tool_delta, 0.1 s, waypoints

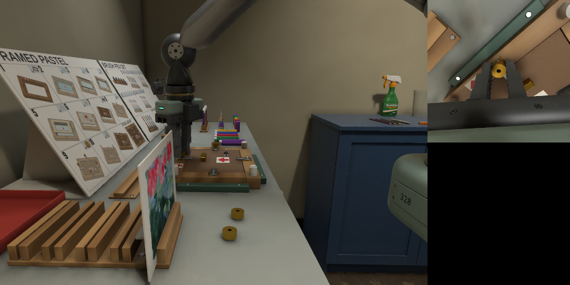R -76 173 632, 0 100 0, 63 0 78, 18. Base. Camera 219, 0 23 97, 100 0 0

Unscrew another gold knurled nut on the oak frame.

R500500500500500492509 B500501500
